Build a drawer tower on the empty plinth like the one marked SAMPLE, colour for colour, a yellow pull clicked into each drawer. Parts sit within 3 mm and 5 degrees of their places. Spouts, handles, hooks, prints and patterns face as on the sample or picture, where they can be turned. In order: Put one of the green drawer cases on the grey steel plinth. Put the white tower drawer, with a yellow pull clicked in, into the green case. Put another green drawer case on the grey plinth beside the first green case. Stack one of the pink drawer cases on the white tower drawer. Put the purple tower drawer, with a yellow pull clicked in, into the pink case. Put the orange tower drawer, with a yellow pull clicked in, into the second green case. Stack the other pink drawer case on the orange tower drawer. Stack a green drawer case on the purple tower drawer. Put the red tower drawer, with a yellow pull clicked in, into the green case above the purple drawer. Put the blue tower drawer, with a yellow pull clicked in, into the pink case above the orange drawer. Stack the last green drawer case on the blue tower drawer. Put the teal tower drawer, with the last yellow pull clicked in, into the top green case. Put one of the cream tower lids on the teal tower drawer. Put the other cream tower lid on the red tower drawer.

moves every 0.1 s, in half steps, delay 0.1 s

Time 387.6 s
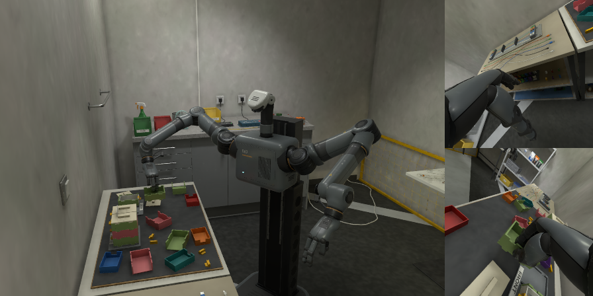C517 R407686669502600495531495405000t517540622i524555624m506553624r487542557e461604736 L580680507500600500571500570096t517513622i529394623m506393625r487460567e645592589

R487496490498538501500
R487496490498538501500t504527487i499482492m500484491r500501500
R489498489498536501500
R489498489498536501500
R487498490498538501500
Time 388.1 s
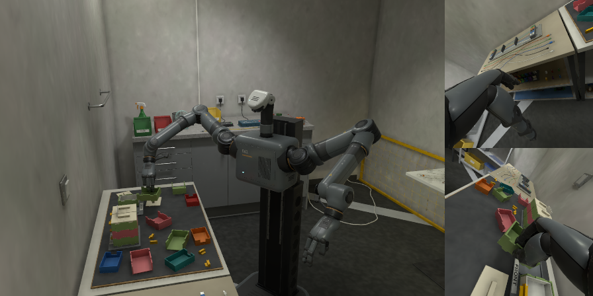C517 R404686666500600494496494400000t517540622i524555624m506553624r486543557e466602738 L580680507500600500571500570096t517513622i529394623m506393625r487460567e645592589

R487496490498538501500
R489496489499538503500
R490498491501540502500
R490500491500540500500
R487498490498538501500
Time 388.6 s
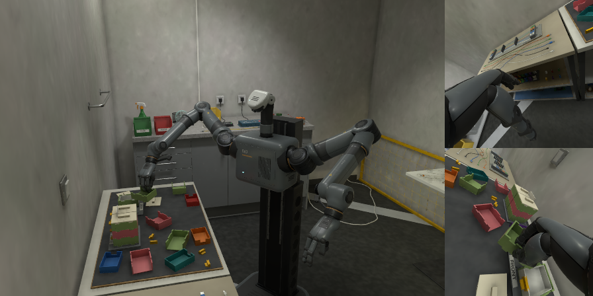C517 R400685663497600494461493408000t517540622i524555624m506553624r486543557e469597738 L580680507500600500571500570096t517513622i529394623m506393625r487460567e645592589

R486498491499536503500
R491498493499528503500e498462468
R495500493498518501500e499472477
R493496498498514501500e499484486
R496500500498514501500
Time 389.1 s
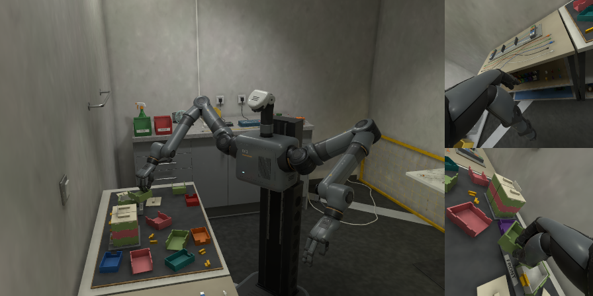C517 R397685661495600494440492421000t517540622i524555624m506553624r486543557e470588731 L580680507500600500571500570096t517513622i529394623m506393625r487460567e645592589

R499500498498512501500
R500500496500512500500
R498498494498508501500
hold
hold
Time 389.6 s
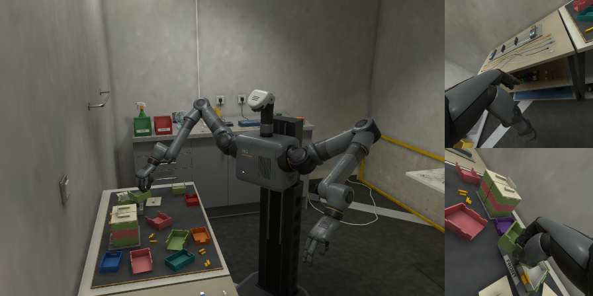C517 R397685660495600493433491427000t517540622i524555624m506553624r486543557e470591734 L580680507500600500571500570096t517513622i529394623m506393625r487460567e645592589

R500498500
R500498500501502502500
R497498497501514502500
R490498491500528500500
R487498488498536501500
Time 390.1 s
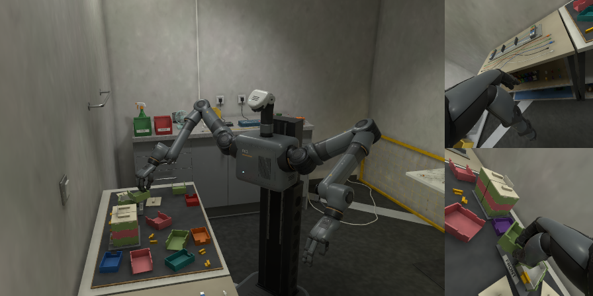C517 R396685660493600494428491431000t517540622i524555624m506553624r486543557e470594736 L580680507500600500571500570096t517513622i529394623m506393625r487460567e645592589

R487498488499538503500
R489498487499538503500
R489498487499540503500
R489500489500540500500
R487500490500538500500
